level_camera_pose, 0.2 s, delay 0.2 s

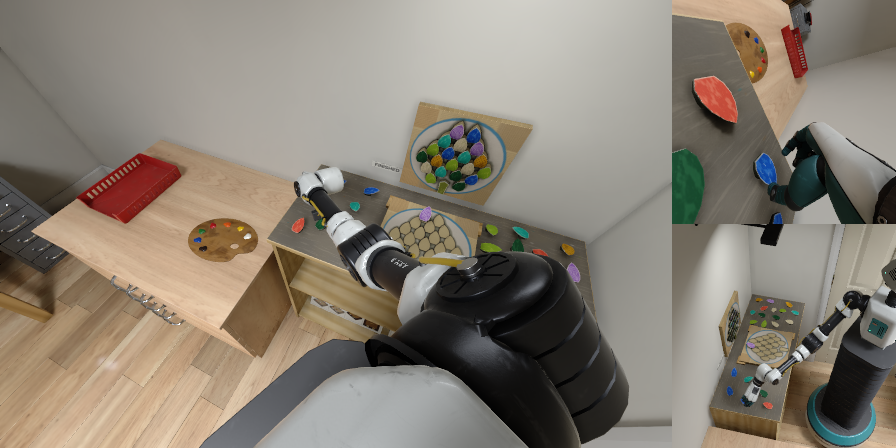R -86 703 684, 19 84 51, -95 3 31, 28, tips 15 17 124, 15 76 125, 6 44 74, -10 40 66, -21 39 59. Base. Head -40 52. Camera 746, 0 79 61, 100 0 0
R479676421519584551405503531028t500500500i500500500m500500500r500500500l500500500 B500500500 E500500

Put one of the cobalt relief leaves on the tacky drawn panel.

R479681421518584551404503529029t500499500i500501500l501500499
